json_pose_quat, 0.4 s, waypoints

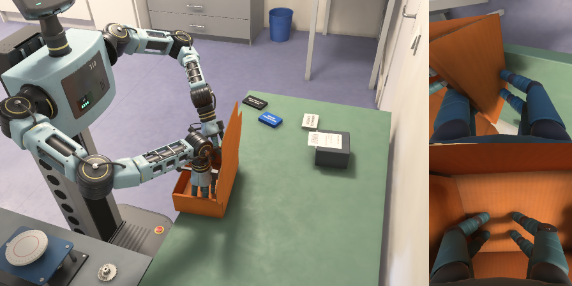R 503 -45 818, 0 1 -100, -9 100 1, 35, tips 19 -25 131, 19 26 131, -19 25 131, -19 -27 131. L 487 134 835, 39 -36 -84, 4 92 -38, 5, tips 18 5 128, 19 -16 128, -19 -16 129, -19 5 129. Base. Camera 895 -790 1770, -31 69 -65, 93 36 -7
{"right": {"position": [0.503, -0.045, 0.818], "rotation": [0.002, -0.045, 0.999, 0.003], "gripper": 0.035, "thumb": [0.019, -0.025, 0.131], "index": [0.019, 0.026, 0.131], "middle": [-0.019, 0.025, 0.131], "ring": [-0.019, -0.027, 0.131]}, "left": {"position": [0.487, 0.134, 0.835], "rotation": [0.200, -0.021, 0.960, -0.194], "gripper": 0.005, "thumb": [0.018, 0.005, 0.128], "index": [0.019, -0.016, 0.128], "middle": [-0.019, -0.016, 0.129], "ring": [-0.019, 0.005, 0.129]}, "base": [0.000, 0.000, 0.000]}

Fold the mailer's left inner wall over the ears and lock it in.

{"right": {"position": [0.503, -0.046, 0.808], "rotation": [0.000, -0.045, 0.999, 0.000], "gripper": 0.033, "thumb": [0.019, -0.024, 0.131], "index": [0.019, 0.024, 0.133], "middle": [-0.019, 0.025, 0.132], "ring": [-0.019, -0.020, 0.131]}, "left": {"position": [0.487, 0.133, 0.820], "rotation": [0.200, -0.018, 0.959, -0.201], "gripper": 0.000, "thumb": [0.018, -0.015, 0.116], "index": [0.019, 0.010, 0.114], "middle": [-0.019, 0.013, 0.111], "ring": [-0.019, -0.025, 0.106]}}
